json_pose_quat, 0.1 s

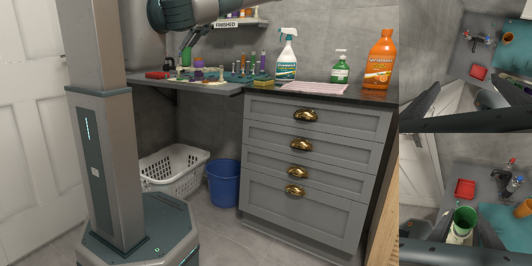R 479 61 1048, 1 69 -72, 100 -2 -1, 55. L 497 263 1335, 7 31 -95, 42 -87 -25, 128. Base. Camera -654 -836 1093, 76 55 -35, 58 -81 -1
{"right": {"position": [0.479, 0.061, 1.048], "rotation": [0.263, -0.663, -0.650, -0.263], "gripper": 0.055}, "left": {"position": [0.497, 0.263, 1.335], "rotation": [0.146, -0.965, -0.208, -0.070], "gripper": 0.128}, "base": [0.000, 0.000, 0.000]}

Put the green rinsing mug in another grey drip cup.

{"right": {"position": [0.480, 0.061, 1.037], "rotation": [0.261, -0.661, -0.651, -0.267], "gripper": 0.054}, "left": {"position": [0.497, 0.263, 1.334]}}
